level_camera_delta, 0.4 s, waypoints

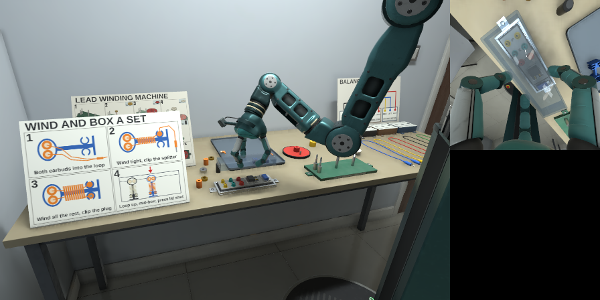R 79 366 750, -1 100 1, 74 1 68, 61, tips 0 -33 150, 45 26 152, -27 15 149. Base. Camera 468, 0 40 92, 100 -1 0

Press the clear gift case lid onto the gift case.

R500543499499494498484t500507498i469482492m511494496 B500500500
